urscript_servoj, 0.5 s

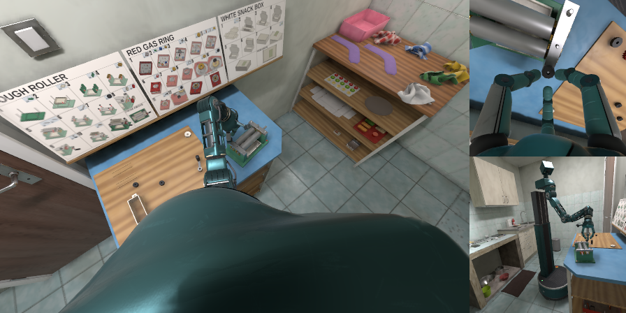R joints 11 30 84 -36 -93 -124, 547 -153 137, 0 -1 -100, -26 97 -1, 28, tips 0 -22 152, 20 11 152, -19 11 152. Torso joints 756. Base. Camera 91 -22 812, 45 -16 -88, -34 -94 0
servoj([0.1837, 0.5277, 1.4585, -0.6264, -1.6207, -2.1697])
rq_move(206)
set_thumb([0.000, -0.022, 0.152])
set_index([0.020, 0.011, 0.152])
set_middle([-0.019, 0.011, 0.152])
set_torso([0.756])
set_base([0.000, 0.000, 0.0000])

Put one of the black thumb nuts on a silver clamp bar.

servoj([0.1558, 0.5591, 1.3945, -0.6273, -1.6125, -2.1278])
rq_move(232)
set_thumb([0.000, -0.014, 0.152])
set_index([0.012, 0.007, 0.152])
set_middle([-0.013, 0.008, 0.152])
set_base([0.000, 0.000, -0.0004])
